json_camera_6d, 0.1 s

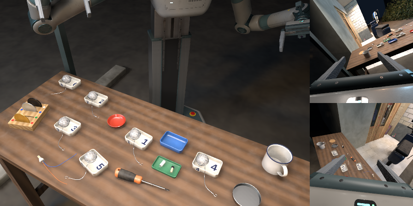R -277 -276 794, 27 94 -20, -94 21 -28, 128. L 607 -237 1067, -38 74 -55, -84 -3 55, 128. Base. Camera 817, 0 -75 -67
{"right": {"position": [-0.277, -0.276, 0.794], "rotation": [0.226, -0.267, -0.937, -0.936, 0.208, -0.285], "gripper": 0.128}, "left": {"position": [0.607, -0.237, 1.067], "rotation": [-0.388, -0.671, -0.632, -0.838, -0.030, 0.545], "gripper": 0.128}, "base": [0.000, 0.000, 0.000]}

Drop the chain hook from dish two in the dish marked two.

{"right": {"position": [-0.277, -0.275, 0.794], "rotation": [0.225, -0.267, -0.937, -0.936, 0.208, -0.284], "gripper": 0.128}, "left": {"position": [0.607, -0.236, 1.066], "rotation": [-0.388, -0.671, -0.632, -0.837, -0.030, 0.546], "gripper": 0.128}, "base": [0.030, 0.045, -0.032]}
